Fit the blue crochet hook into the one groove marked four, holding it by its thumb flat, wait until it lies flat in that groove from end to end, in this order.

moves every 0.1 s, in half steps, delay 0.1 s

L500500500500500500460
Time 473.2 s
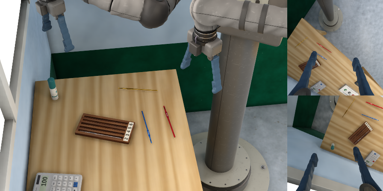C547 R427746544500600500563500422124e504703523 L541752501500600500563500422124e621686477

L490508499502494498460
L474520500504484496460
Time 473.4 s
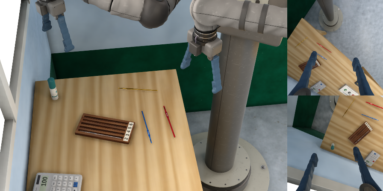C547 R427746544500600500563500422124e504703523 L541752501500600500563500422124e621686477

L452538499508472493500
L432556499509458491460
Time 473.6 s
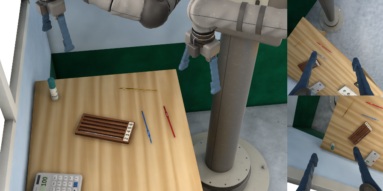C547 R427746544500600500563500422124e504703523 L539754501501600501566500425115e619686477

L420568498511450489460
L412576496513444489460
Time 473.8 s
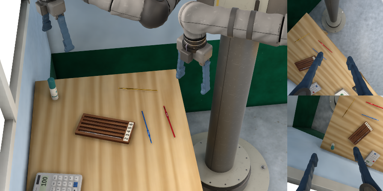C547 R427746544500600500563500422124e504703523 L533758501504600504574500433084e614689478

L412580496515444489460
L412584496517442491460
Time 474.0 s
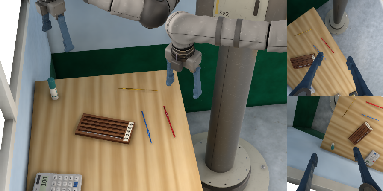C547 R427746544500600500563500422124e504703523 L526764501506599509584500445077e606693479

L416588498518442493460
L418592500518442495460
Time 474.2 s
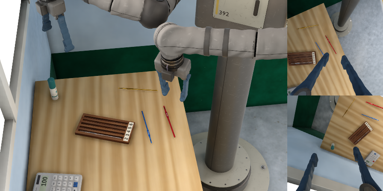C547 R427746544500600500563500422124e504703523 L520770501508599515591499458044e599699480

L424594500518442497463
L428598499518442499500
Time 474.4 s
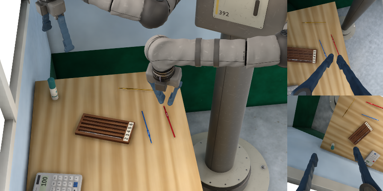C547 R427746544500600500563500422124e504703523 L513777501507598521596499473000e593706482

L436604499518442501500
L444610498518442503506
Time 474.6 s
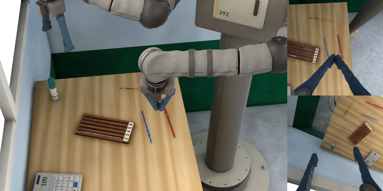C547 R427746544500600500563500422124e504703523 L508785501504596527599499488000e589713483

L458604499516448503500
L472590500514454503500
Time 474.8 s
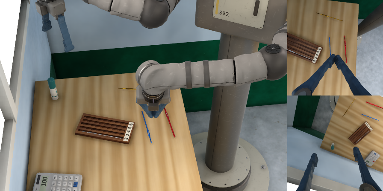C547 R427746544500600500563500422124e504703523 L503793501500595532600499504000e587720484

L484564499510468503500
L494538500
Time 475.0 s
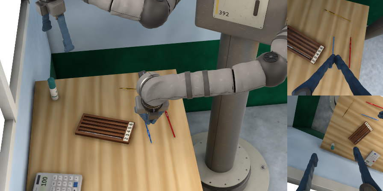C547 R427746544500600500563500422124e504703523 L501800501495593535599499516000e587727485

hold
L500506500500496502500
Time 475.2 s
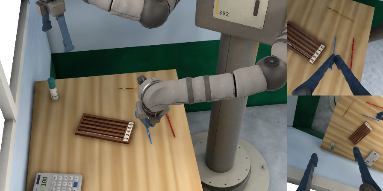C547 R427746544500600500563500422124e504703523 L501803501493593537598500521000e588731484

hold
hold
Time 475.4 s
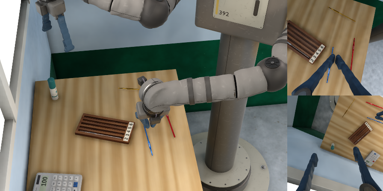C547 R427746544500600500563500422124e504703523 L501804501492593537598500521002e588732484

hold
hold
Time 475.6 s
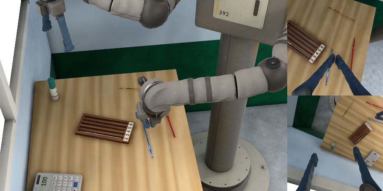C547 R427746544500600500563500422124e504703523 L501804501492593537598500522002e589732484

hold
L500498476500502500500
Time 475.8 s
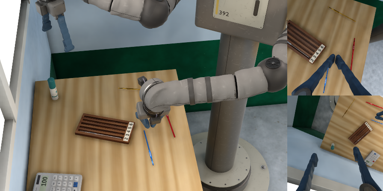C547 R427746544500600500563500422124e504703523 L501804501492593536598500522002e589732484

L502498450500504500500
L506502413500506500500
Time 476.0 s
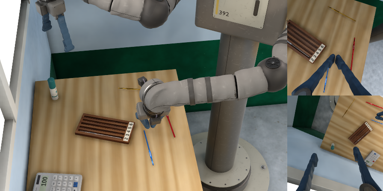C547 R427746544500600500563500422124e504703523 L501804499492593536598500521002e589732484

L508510391500508500500
L508518391500508500500
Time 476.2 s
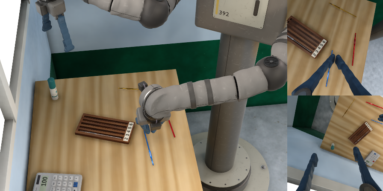C547 R427746544500600500563500422124e504703523 L501804492492593537598500520002e588731484

L507522405
L506518441
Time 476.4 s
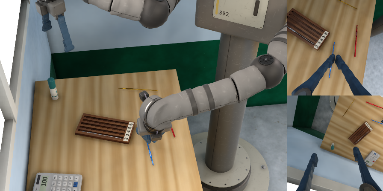C547 R427746544500600500563500422124e504703523 L502805483493593537598500517002e585731486

L504510470
L501504488
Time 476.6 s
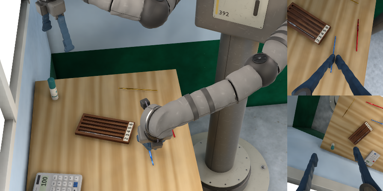C547 R427746544500600500563500422124e504703523 L502807479493592538599500517002e581732489

hold
hold
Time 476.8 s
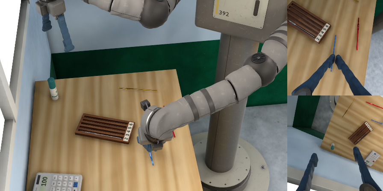C547 R427746544500600500563500422124e504703523 L502807478493593537599500517002e581733490

hold
L498514500500496500500
L498526500500494500500
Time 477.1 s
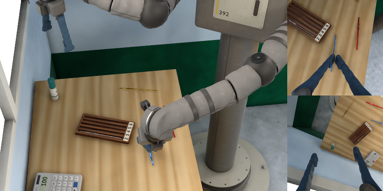C547 R427746544500600500563500422124e504703523 L502807478494593537599500517002e581733490

L498532500500494500500
L500528500
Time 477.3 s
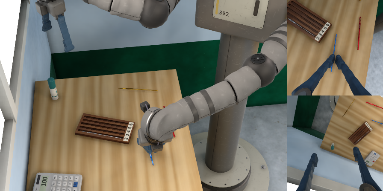C547 R427746544500600500563500422124e504703523 L502809478493593537598500519002e580734490

L500522500
L500518500
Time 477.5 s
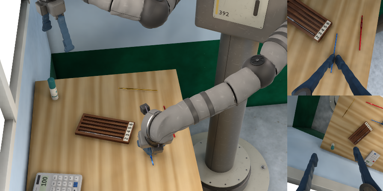C547 R427746544500600500563500422124e504703523 L502811478493593537598500519002e580735491

L496516498500498500500
L494518498
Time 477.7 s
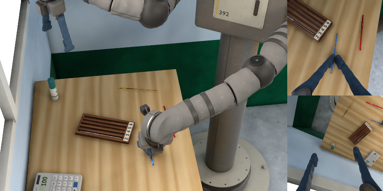C547 R427746544500600500563500422124e504703523 L502812478492593537598500520002e580736491

L490518497500496500500
L490518499498496500500
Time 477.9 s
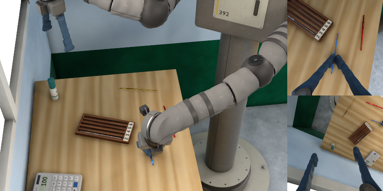C547 R427746544500600500563500422124e504703523 L501812478492593537598501520002e579736492

L490516499
L488514499498496502500
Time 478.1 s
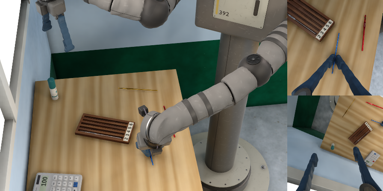C547 R427746544500600500563500422124e504703523 L501813477491593536598501522003e578736493

L484514497
L486512499500496502500
